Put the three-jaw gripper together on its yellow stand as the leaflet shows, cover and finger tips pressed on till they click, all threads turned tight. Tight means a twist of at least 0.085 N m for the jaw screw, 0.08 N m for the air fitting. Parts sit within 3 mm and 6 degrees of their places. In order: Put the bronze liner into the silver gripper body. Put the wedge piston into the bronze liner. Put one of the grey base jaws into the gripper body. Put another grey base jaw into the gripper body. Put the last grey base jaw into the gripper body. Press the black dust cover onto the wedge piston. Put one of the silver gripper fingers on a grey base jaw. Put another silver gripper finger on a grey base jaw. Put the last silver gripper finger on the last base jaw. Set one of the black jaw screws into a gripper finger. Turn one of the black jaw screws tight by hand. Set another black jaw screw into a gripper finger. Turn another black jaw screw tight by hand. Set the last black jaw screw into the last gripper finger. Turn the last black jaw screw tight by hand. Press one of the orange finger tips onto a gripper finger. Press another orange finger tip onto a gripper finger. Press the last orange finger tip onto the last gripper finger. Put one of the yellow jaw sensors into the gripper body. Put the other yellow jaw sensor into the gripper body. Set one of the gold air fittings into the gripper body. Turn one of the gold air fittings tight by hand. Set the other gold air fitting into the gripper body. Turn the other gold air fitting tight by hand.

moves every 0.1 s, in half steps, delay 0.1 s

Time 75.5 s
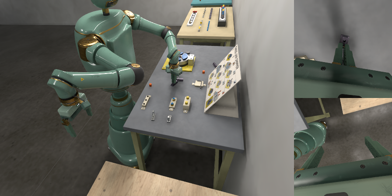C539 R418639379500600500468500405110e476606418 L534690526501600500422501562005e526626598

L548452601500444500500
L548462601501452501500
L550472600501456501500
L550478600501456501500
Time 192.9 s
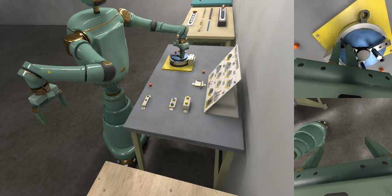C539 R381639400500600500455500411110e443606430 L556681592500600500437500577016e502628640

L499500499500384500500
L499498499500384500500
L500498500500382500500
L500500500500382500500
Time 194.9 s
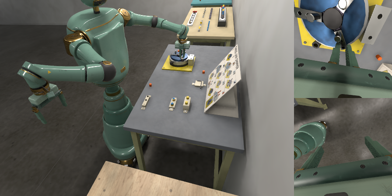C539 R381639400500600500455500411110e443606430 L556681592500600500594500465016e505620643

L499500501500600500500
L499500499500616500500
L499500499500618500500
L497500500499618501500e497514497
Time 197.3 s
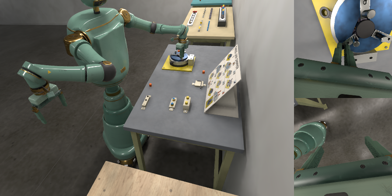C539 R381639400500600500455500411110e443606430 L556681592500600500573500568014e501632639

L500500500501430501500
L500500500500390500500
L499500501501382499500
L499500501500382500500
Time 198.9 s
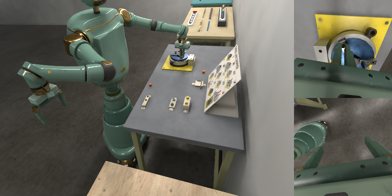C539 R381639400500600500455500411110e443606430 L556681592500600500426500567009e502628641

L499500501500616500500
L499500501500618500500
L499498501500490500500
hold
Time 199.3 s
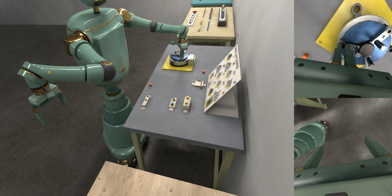C539 R381639400500600500455500411110e443606430 L556681592500600500467500594008e502629640

hold
hold
hold
L499498499500550500500
L499498499500592500500
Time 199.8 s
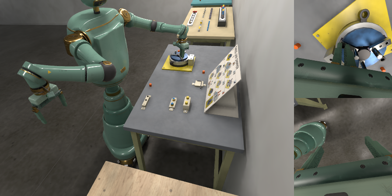C539 R381639400499600500455500411110e443606430 L557681592500600500462500593008e502629640

L500498500500566500500
hold
hold
hold
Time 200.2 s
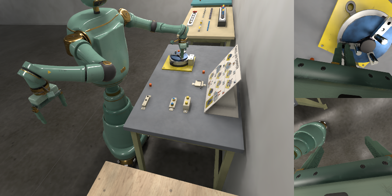C539 R381639400500600500455500411110e443606430 L556681592500600500500500600008e502629640

hold
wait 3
L500498503500500500510
hold
hold
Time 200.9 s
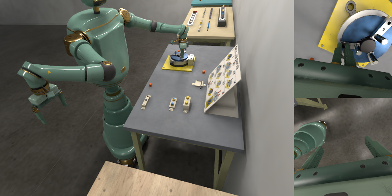C539 R381639400500600500455500411110e443606430 L557680592500600500500500600018e502629640

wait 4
L499500499
hold
hold
hold
L499472501
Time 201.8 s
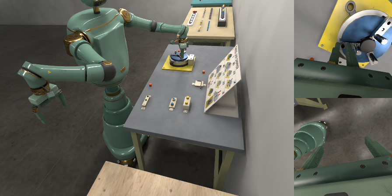C539 R381639400500600500455500411110e443606430 L556680592500600500500500600018e502629640

L493446493
L463454452500490500500
L431474410500480500500e515504475
L422490396500480500500e517516464
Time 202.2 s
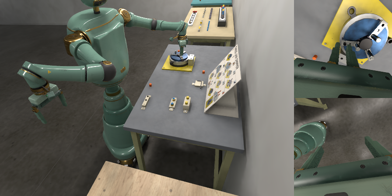C539 R381638400499600500455500411110e443606430 L553673588500600500497500600018e503626641

L424502400500482500500e519518455
L425508404499484501500e520518448
L427512405499486501500e519522438
L427514405499488501500
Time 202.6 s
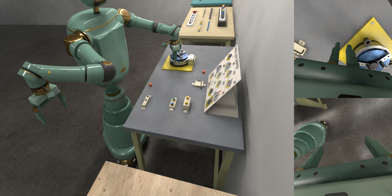C539 R381639400499600500455500411110e443606430 L535673563501600500482500598018e509631628

L427516405499488501500
L427518405499486501500
L428520407499486501500e505526415
L430522408500488500500e499528409
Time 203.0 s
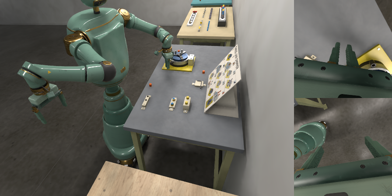C539 R381639400499600500455500411110e443606430 L519677542501600500472500596018e512636610

L428522410500488500500e493524407
L427524408499488501500e485522407
L428526407499488501500e478524406
L430528408497488500500e469524406
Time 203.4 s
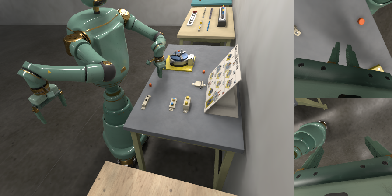C539 R381639400499600500455500411110e443606430 L504682521500600501463499593018e509641589

L431530412499488499500e462522411
L436530419499488499500e457520420
L443528429497488500500e455518431
L457526444499490501500
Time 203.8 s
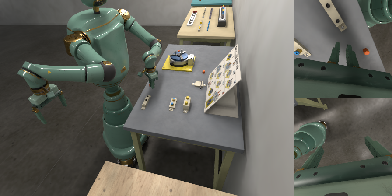C539 R381639400499600500455500411110e443606430 L491689504501600501455500590018e503644574

L469524460499494501500
L484514479
hold
hold
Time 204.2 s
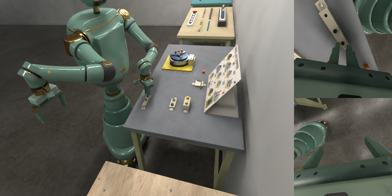C539 R381639400499600500455500411110e443606430 L484693494500600501451500587018e496646565

hold
L500508500
L500516500
L500518503
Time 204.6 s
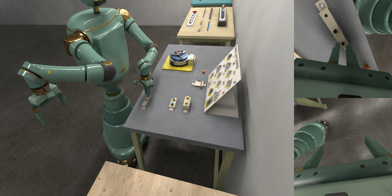C539 R381639400500600500455500411110e443606430 L484695494500600500451500587018e495647565

L500520503
L500516500
L499510499
L500506500
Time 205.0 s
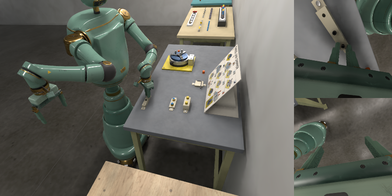C539 R381639400500600500455500411110e443606430 L484698494500600500451500587018e494648566

hold
hold
L500498503
hold
L500498500
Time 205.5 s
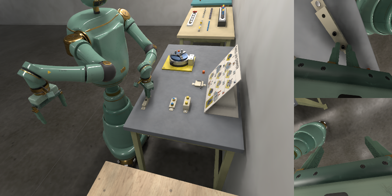C539 R381639400500600500455500411110e443606430 L484699494500600500451500587018e494648566

L500498500499498499482
hold
L499500501500500500500
hold
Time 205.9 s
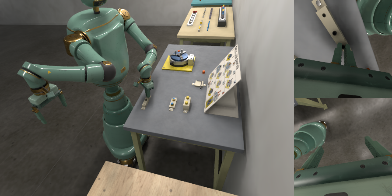C539 R381639400500600500455500411110e443606430 L484699494500600499450501587009e494648566

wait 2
L500472500
L502444504500494500500
L511440521501460501500
L519448542501424501500
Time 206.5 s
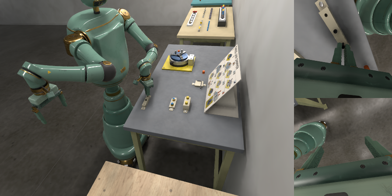C539 R381639400500600500455500411110e443606430 L484693495501600499449501586009e497646566

L528456561501410501500e547474549
L534462575501408501500e549470564
L539468585501410501500e551464577
L542472593503410503500e548462587
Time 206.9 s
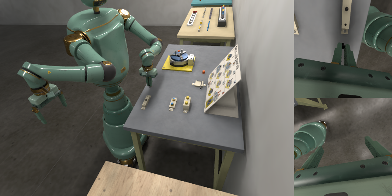C539 R381639400500600500455500411110e443606430 L491682509501600499405501532009e509638581

L545474599503408503500e541462595
L547476600503408500500e533460601
L547480603503410500500e520460605
L547480606501410501500e509458611
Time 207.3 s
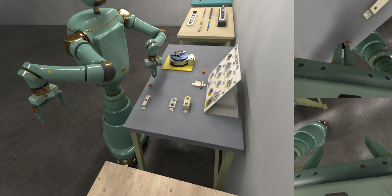C539 R381639400500600500455500411110e443606430 L500676531501600500407501464009e516630604

L548482607501410501500e498458615
L550486608501408501500e486458615
L550488608501408501500e475456613
L550488608501410501500e466454608
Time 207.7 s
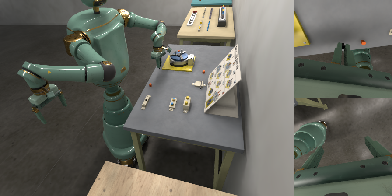C539 R381639400500600500455500411110e443606430 L511673554500600500451500413009e513620629

L550490608501410501500
L549492610501412501500
L550494608503412500500
L548498607501410499500
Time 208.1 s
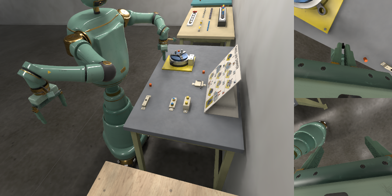C539 R381639400500600500455500411110e443606430 L520671575499600500509500400009e505612646

L548500604501412499500
L548502604501414499500
L544508597501416499500
L539512588500422500500
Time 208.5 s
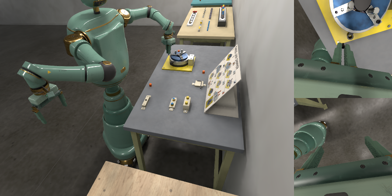C539 R381639400500600500455500411110e443606430 L530671599500600500570500429009e493603659

L531514569500434500500
L522516550501448499500
L511510526501472499500
L505502507500492500500
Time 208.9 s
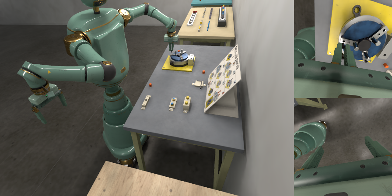C539 R381639400500600500455500411110e443606430 L537674614500600500596500473009e488598663

hold
hold
L499500499
L497502497
L495506493
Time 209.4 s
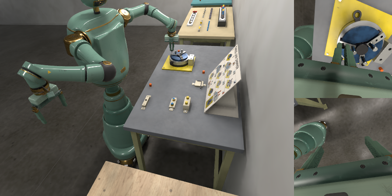C539 R381639400500600500455500411110e443606430 L538675615500600500597500477009e488599663

L497506492
L498506490
L497506492501500499500
L498504496
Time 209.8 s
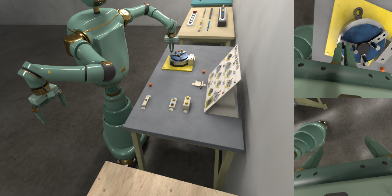C539 R381639400500600500455500411110e443606430 L537676613500600500597500477009e489599663

L499504499
hold
L500502500
L500502500
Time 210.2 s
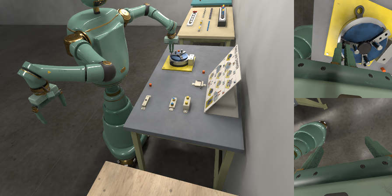C539 R381639400500600500455500411110e443606430 L537677613500600500597500477009e489600662

L500504500
hold
L500504500
L499506501
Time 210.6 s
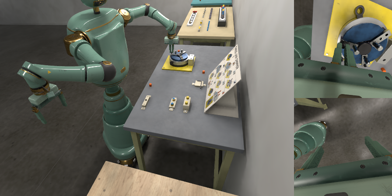C539 R381639400500600500455500411110e443606430 L537678613500600500597500477009e490600662

L499510501
L499508501
L499506499
hold
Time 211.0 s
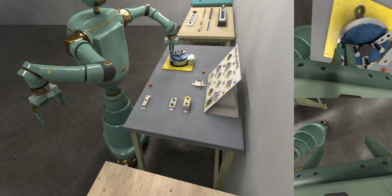C539 R381639400500600500455500411110e443606430 L537680613500600500597500477009e490601662

L499502499
L499502499
hold
hold
L499502499499550501500
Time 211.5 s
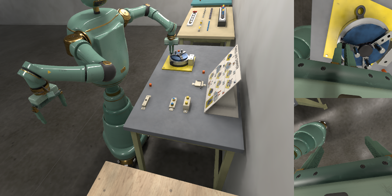C539 R381639400500600500455500411110e443606430 L537680613500600501597500477009e490601662

L497502500499600501500
L497502500500616500500
L497502500500618500500
L497502500499618501500
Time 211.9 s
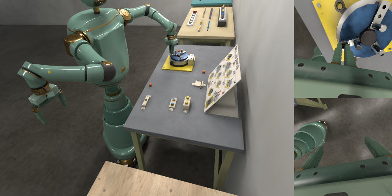C539 R381639400500600500455500411110e443606430 L537680613501600501550500413009e490601662

L497502500499618501500
L499502501500618500500
L499502501500618500500
L499502501500618500500
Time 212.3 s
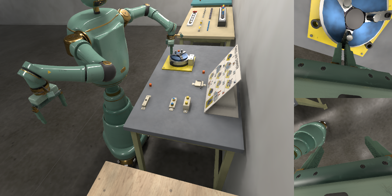C539 R381639400500600500455500411110e443606430 L537680613501600500474500403009e489601662

L500502500500618500500
L500502500501618501500
L500502500500618500500
L500502500500618500500
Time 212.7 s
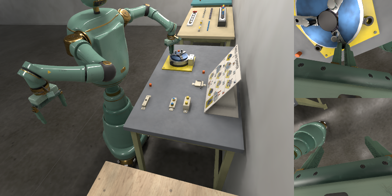C539 R381639400500600500455500411110e443606430 L537680614500600500404500470009e489601662

L500502500500618500500
L500502500500620500500
L500502500500618500500
L501502499500618500500
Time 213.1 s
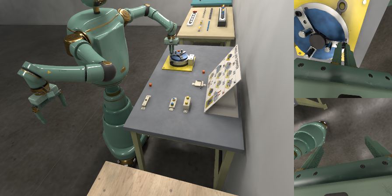C539 R381639400500600500455500411110e443606430 L537680614500600500412500547009e489601662

L501502499500618500500
L501502499500618500500
L501502499499618501500
L501502499499618501500
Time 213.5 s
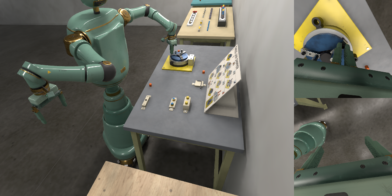C539 R381639400500600500455500411110e443606430 L537680613500600500492500600009e490602662

L500502497500618500500
L499502499499618499500
L499502499497602500510
L499502499499518501507e504494498
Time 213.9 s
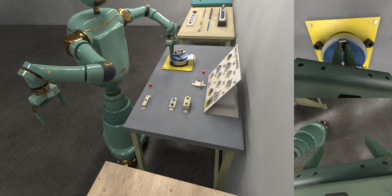C539 R381639400500600500455500411110e443606430 L537680613500600500570500571019e490602662

L500502500500430500500
L500498500501390499500
L499500501500382500500
L500498500500382500500
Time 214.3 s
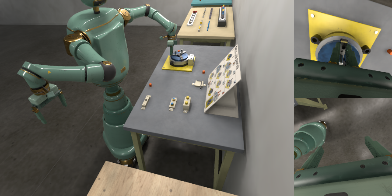C539 R381639400500600500455500411110e443606430 L537681613500600500508500600016e490601662

L500498500500384500500
L499500501500384500500
L499500501501384501500
L500500500501382501500
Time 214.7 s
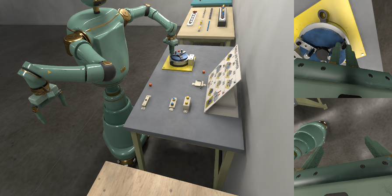C539 R381639400500600500455500411110e443606430 L537681613500600500436500576016e490601662

L500500500500382500500
L499498501501384499500
L499498501501384499500
L500500500500382500500
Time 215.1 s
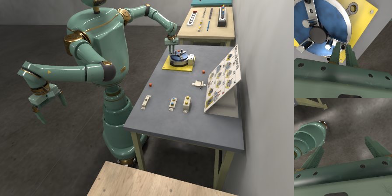C539 R381639400500600500455500411110e443606430 L537681613501600500401501486016e490601662

L500500500500382500500
L500498500500384500500
L497498500500384500500
L497500500500382500500
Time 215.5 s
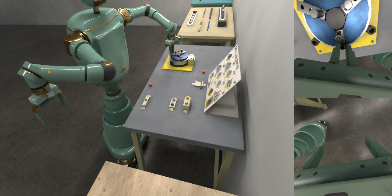C539 R381639400500600500455500411110e443606430 L537681613500600500449500414016e490601662

L500500500500382500500
L500500500500384500500
L499500501500384500500
L499500501500384500500
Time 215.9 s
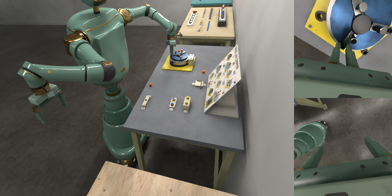C539 R381639400500600500455500411110e443606430 L537681613500600500536500407016e490601662

L500498500500382500500
L500498500500384500500
L500500500500392500500
L500500500501432499500
